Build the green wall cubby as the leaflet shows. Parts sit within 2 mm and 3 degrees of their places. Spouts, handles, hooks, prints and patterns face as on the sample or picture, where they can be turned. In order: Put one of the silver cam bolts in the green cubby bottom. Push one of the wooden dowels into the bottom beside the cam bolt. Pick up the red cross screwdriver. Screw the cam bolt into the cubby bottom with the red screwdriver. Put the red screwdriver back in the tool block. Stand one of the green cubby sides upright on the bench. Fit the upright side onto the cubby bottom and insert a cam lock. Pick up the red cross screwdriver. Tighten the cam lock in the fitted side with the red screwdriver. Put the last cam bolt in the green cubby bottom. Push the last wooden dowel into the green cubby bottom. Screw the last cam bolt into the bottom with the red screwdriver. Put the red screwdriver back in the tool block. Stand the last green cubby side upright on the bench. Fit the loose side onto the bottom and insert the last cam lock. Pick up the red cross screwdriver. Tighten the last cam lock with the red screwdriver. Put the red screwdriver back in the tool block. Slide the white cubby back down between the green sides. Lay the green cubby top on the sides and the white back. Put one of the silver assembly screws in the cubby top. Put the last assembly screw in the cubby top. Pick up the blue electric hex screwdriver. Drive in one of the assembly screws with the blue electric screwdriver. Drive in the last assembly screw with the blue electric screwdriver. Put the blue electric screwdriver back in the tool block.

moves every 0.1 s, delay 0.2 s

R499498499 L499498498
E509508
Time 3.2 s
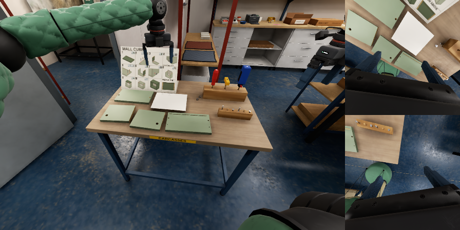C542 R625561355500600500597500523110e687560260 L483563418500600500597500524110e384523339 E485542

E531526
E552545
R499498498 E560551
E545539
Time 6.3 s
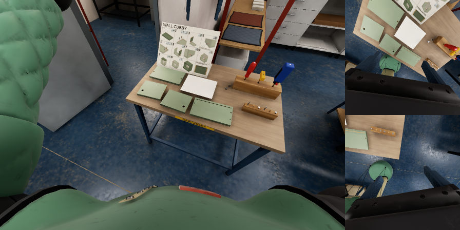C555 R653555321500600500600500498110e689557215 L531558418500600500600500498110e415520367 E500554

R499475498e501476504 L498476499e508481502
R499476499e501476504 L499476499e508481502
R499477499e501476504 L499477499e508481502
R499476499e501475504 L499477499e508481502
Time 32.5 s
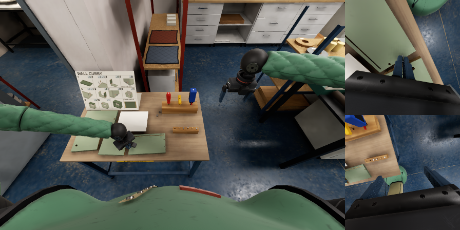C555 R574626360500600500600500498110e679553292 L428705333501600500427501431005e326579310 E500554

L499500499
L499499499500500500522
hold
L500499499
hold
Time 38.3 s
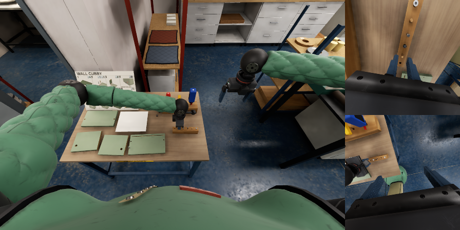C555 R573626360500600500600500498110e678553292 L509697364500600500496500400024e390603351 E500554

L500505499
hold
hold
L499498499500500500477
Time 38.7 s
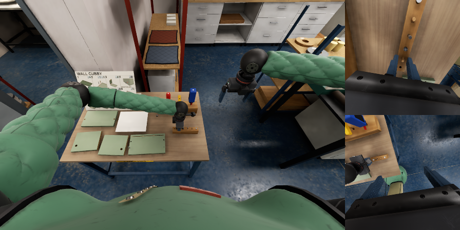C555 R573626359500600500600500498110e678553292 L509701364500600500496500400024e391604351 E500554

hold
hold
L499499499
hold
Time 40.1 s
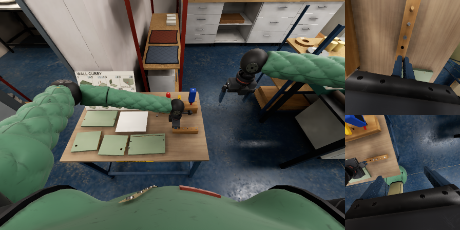C555 R573626359500600500600500498110e677553292 L498694362500600500496500400006e379599348 E500554

L435507483e450492471
L437507483e452490469
L437507483e454489467
L437506483e455486465
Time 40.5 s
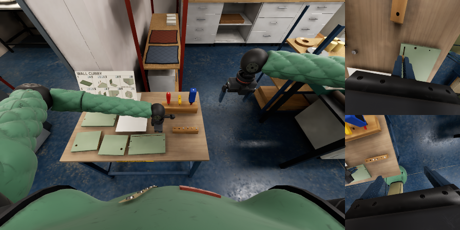C555 R573626360500600500600500498110e679553292 L471697355500600500496500400006e356594335 E500554

L437506484
L439506485
L443506485
L452505487
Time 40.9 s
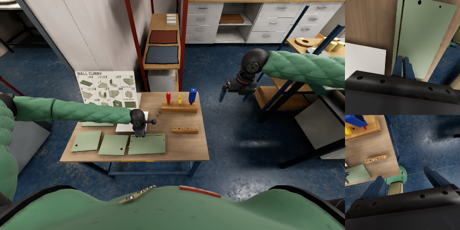C555 R573626360500600500600500498110e679553292 L448700350500600500496500400006e340590323 E500554

L463504490e482488480
L479502494e491492491
L490500497
hold
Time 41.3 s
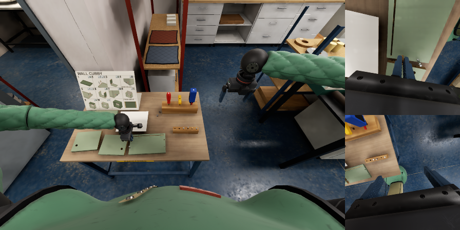C555 R574626360500600500600500498110e679553292 L429703346500600500496500400006e327584309 E500554

hold
L500498499
hold
hold
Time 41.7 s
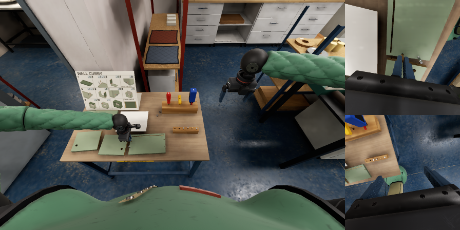C555 R574626360500600500600500498110e679553292 L428703345500600500496500400006e326583307 E500554

hold
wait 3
L501499500
hold
hold
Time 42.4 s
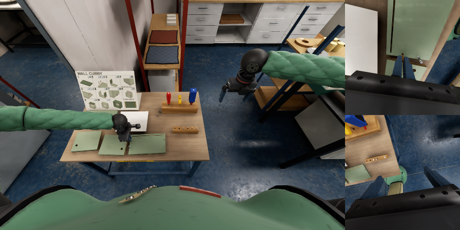C555 R574626360500600500600500498110e679553292 L428703346500600500496500400006e326583307 E500554

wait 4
L500501499
L499502498
L499504498
L499505498
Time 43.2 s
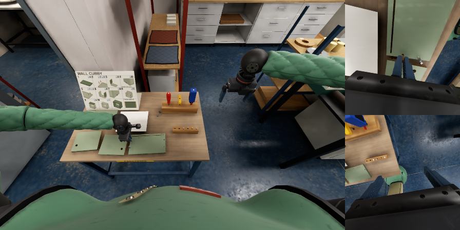C555 R574626360500600500600500498110e679553292 L428703346500600500496500400006e326584307 E500554

L500506499
L500506499
L500504499
hold
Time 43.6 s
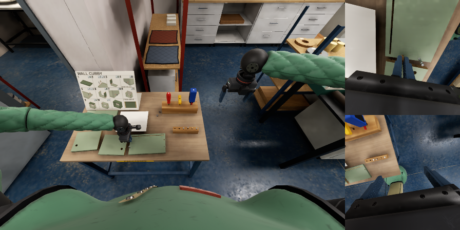C555 R574626360500600500600500498110e679553292 L428706346500600500496500400006e327585308 E500554

L500502498
hold
hold
L500500499
L500499499501500500512
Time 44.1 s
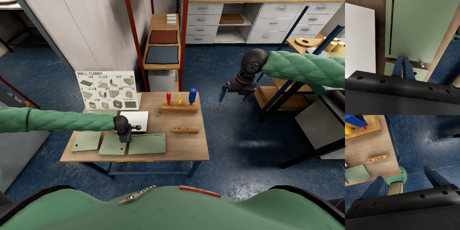C555 R574626360500600500600500498110e679553292 L428706346500600500496500400006e327585308 E500554

hold
hold
hold
hold
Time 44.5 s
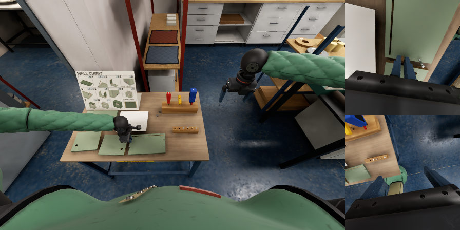C555 R574626360500600500600500498110e679553292 L428706345500600501496501400018e327586308 E500554

hold
L500496499
L500494499
L500491499
L499489500
L499490504
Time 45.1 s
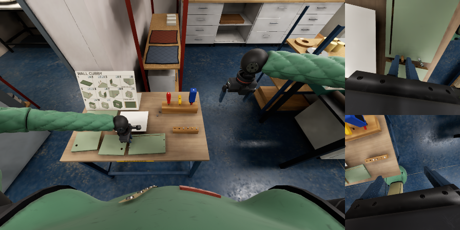C555 R574626360500600500600500498110e679553292 L428705345500600501496501400018e326585307 E500554

L499494509
L500500508
L500506505
L500509501
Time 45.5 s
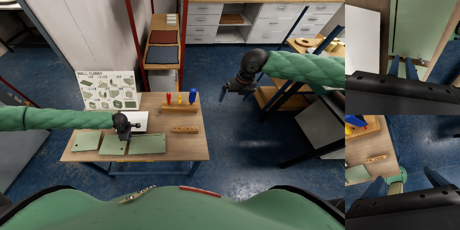C555 R574626360500600500600500498110e679553292 L428702348500600501496501400018e326584308 E500554

L500509499
L500510499
L499513499
L499513499
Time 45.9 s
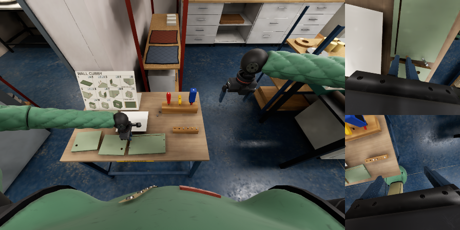C555 R574626360500600500600500498110e679553292 L428705349500600500496500400018e327585309 E500554

L499515499
hold
hold
hold
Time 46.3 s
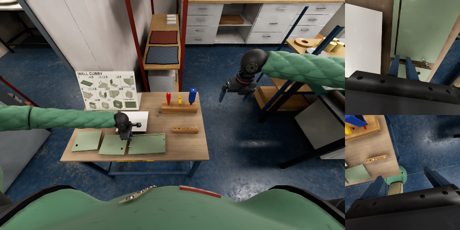C555 R573626361500600500600500498110e678554293 L427705350500600500496500400018e327586310 E500554

hold
hold
L499512499
L499508499
L499500499e501499502
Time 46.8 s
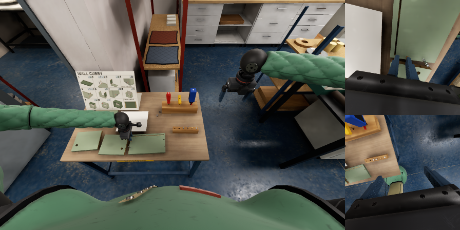C555 R573626361500600500600500498110e678554294 L427705350500600499496499400018e327585310 E500554

L501490500502500500503e500494503
L508477507
L517468516501500500508
L529467527
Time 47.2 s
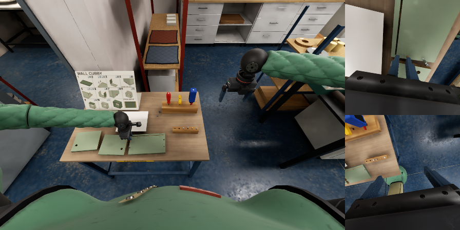C555 R574626360500600500600500498110e679553292 L429701350500600500496500400021e327583309 E500554

L538470538500500500506
L542473542e535497544
L543473543500499500505e537495544
L542473542
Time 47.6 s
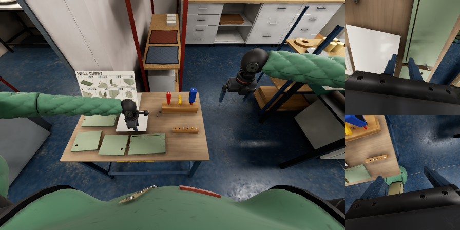C555 R574626360500600500600500498110e679553292 L444688366500600500496500400032e337581324 E500554

L541473541501500500505
L540472541501500501500
L541471542500499500506
L541473542500499500500e544493535
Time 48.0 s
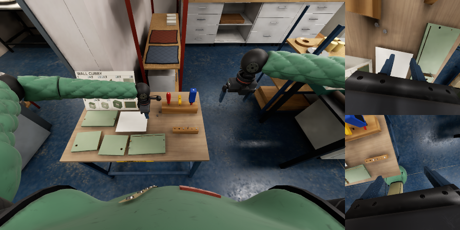C555 R573626359500600500600500498110e679553291 L460678381499600500497500400042e348579334 E500554

L540473542501500500505e546490534
L540474540501500500500
L537475538
L529480530
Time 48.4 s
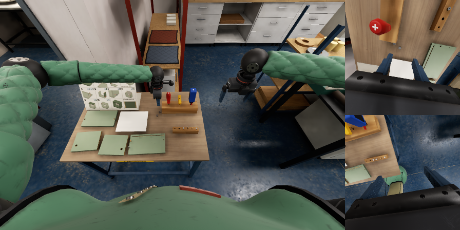C555 R573626359500600500600500498110e678553291 L479666400499600500498500400053e366575349 E500554

L521483522501499500503
L512489512
L506494506
hold
